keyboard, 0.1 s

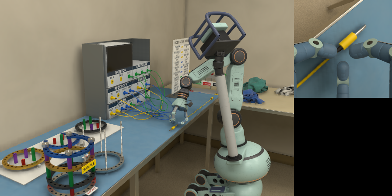R 161 580 1471, -29 81 -50, -95 -29 8, 20, tips 0 -18 133, 15 9 133, -16 9 133. Base. Camera 606, 0 28 96, 100 0 0

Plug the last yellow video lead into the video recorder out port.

> a3 f5 s4
